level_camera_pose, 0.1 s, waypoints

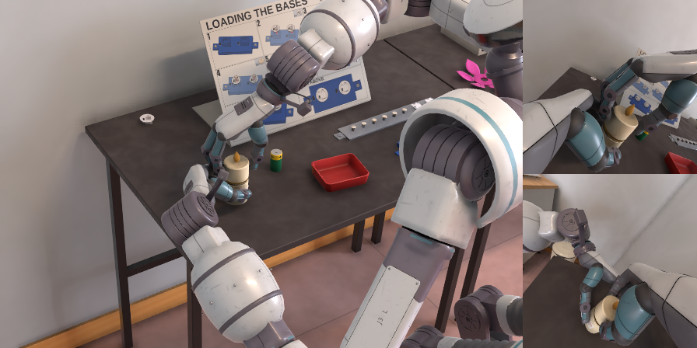R -9 1123 1482, 0 100 2, -97 0 -24, 46, tips 20 25 153, 29 93 154, 5 91 155. L -14 1178 1479, 67 49 56, 64 0 -77, 47, tips 21 -25 153, 30 -92 155, 6 -94 155. Camera 1214, 2 61 79, 100 -4 0
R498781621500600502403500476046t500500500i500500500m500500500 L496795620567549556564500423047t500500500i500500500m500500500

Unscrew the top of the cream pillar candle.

R498781620500600500429500429031t503512498i500489498m500494499 L496795620566550555565499424033t503471492i499517496m500509498
